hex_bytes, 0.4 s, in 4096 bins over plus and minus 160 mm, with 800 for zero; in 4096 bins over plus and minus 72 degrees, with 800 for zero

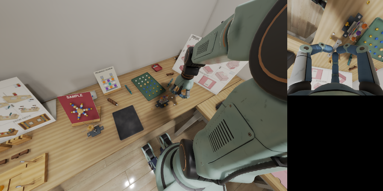R 213 476 343, 2 100 0, -48 1 88, 10, tips 0 -15 133, 10 6 132, -10 6 132. Base. Head -28 55. Camera 605, 0 82 57, 100 0 0

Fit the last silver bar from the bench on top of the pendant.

A649E98027FC802801F2D800800800800800800800800800800800800800800
